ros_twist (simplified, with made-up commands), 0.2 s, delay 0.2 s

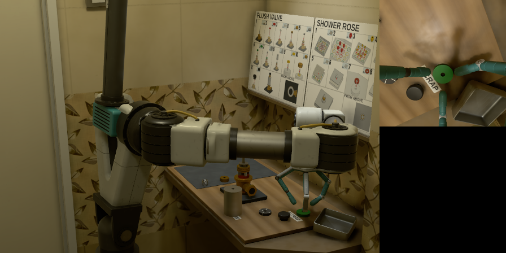R 548 -159 18, -1 0 -100, 36 -93 0, 48, tips 0 -30 167, 26 15 167, -26 15 167. Camera -503 -1278 727, 49 83 -27, 86 -51 -2

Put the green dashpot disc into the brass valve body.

twist: {linear: {x: 0.004, y: 0.001, z: -0.028}, angular: {x: 0.00, y: 0.00, z: 0.00}}
gripper: {position: 0.048}
thumb: {thumb_x: 0.000, thumb_y: 0.000, thumb_z: 0.000}
index: {index_x: 0.000, index_y: 0.000, index_z: 0.000}
middle: {middle_x: 0.000, middle_y: 0.000, middle_z: 0.000}
